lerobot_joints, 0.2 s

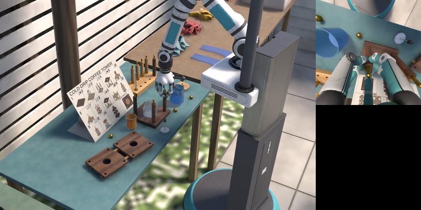R joints -25 38 126 0 17 -37, 424 168 141, 0 0 -100, 47 88 0, 16, tips 0 -15 145, 15 -5 145, 10 13 146, -9 13 145, -15 -5 145. Torso joints 846. Base. Camera -779 1612 1438, 53 -61 -59, -75 -66 0
{"j1.pos": -24.7, "j2.pos": 37.5, "j3.pos": 125.7, "j4.pos": -0.2, "j5.pos": 16.7, "j6.pos": -37.0, "grip.pos": 10, "thumb_x.pos": 0.0, "thumb_y.pos": -15.1, "thumb_z.pos": 145.0, "index_x.pos": 14.7, "index_y.pos": -5.0, "index_z.pos": 145.4, "middle_x.pos": 9.8, "middle_y.pos": 13.0, "middle_z.pos": 145.5, "ring_x.pos": -9.5, "ring_y.pos": 13.1, "ring_z.pos": 145.1, "little_x.pos": -14.7, "little_y.pos": -4.9, "little_z.pos": 145.1, "t1.pos": 845.7, "forward.pos": 0.0, "left.pos": 0.0, "turn_left.pos": 0.0}

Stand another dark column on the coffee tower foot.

{"j1.pos": -24.7, "j2.pos": 37.6, "j3.pos": 125.7, "j4.pos": -0.3, "j5.pos": 16.6, "j6.pos": -36.9, "grip.pos": 11, "thumb_x.pos": 0.0, "thumb_y.pos": -16.2, "thumb_z.pos": 145.0, "index_x.pos": 14.8, "index_y.pos": -5.9, "index_z.pos": 145.5, "middle_x.pos": 10.6, "middle_y.pos": 13.2, "middle_z.pos": 145.6, "ring_x.pos": -9.6, "ring_y.pos": 14.1, "ring_z.pos": 145.2, "little_x.pos": -15.8, "little_y.pos": -4.9, "little_z.pos": 145.2, "t1.pos": 845.6, "forward.pos": 0.0, "left.pos": 0.0, "turn_left.pos": 0.0}
